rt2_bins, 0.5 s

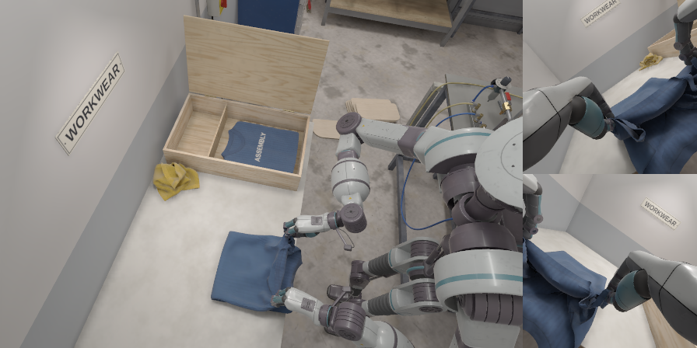R 476 -9 978, 42 5 -91, 90 11 42, 0, tips 19 54 151, 26 70 154, 6 66 153. L 475 237 978, 42 -6 -90, -90 13 -43, 0, tips 19 -52 151, 25 -70 154, 6 -66 153. Base. Camera 572 498 2146, 5 -54 -84, -98 -19 6

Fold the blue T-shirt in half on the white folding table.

0 111 122 106 130 113 130 255 128 128 128 128 128 128 128 128 128 113 133 107 125 114 126 255 128 128 128 128 128 128 128 128 128 128 128 128
